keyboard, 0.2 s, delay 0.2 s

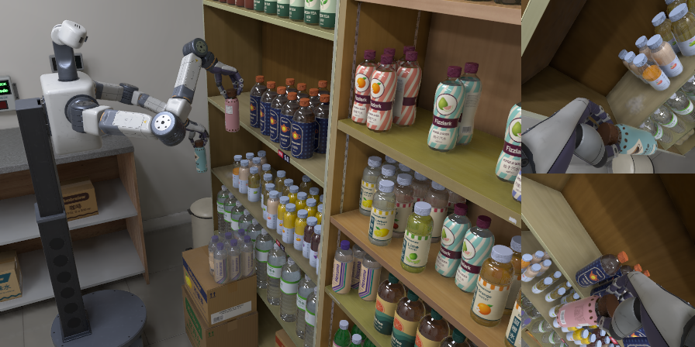R -114 510 1781, 25 96 -13, 77 -12 62, 32, tips 15 24 124, 21 70 126, 4 72 125, -12 66 122, -27 68 109. L -303 886 2194, 3 97 24, -93 12 -36, 32, tips 15 -21 124, 20 -67 126, 4 -70 126, -12 -61 122, -28 -63 109. Base. Camera 1925, 0 43 90, 100 0 0

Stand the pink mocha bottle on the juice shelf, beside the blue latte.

R> f35 x15 L> d30 f5 w20 x15
